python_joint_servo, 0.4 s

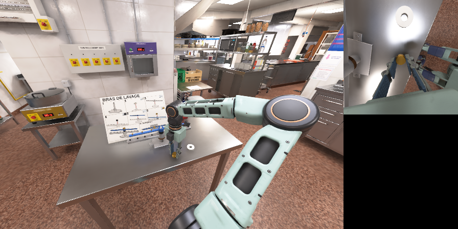R joints 93 50 93 122 -53 73 -86, 368 -162 30, -2 0 -100, -94 -34 1, 31. Torso joints 241. Base. Camera -3 88 551, 73 -45 -51, -52 -85 0
arm.servo_j([1.616, 0.880, 1.622, 2.124, -0.931, 1.278, -1.497])
arm.gripper.move(0.031)
torso.move(0.241)
base.move(0.000, 0.000, 0.000)

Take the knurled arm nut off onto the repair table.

arm.servo_j([1.611, 0.884, 1.608, 2.133, -0.944, 1.263, -1.490])
arm.gripper.move(0.000)
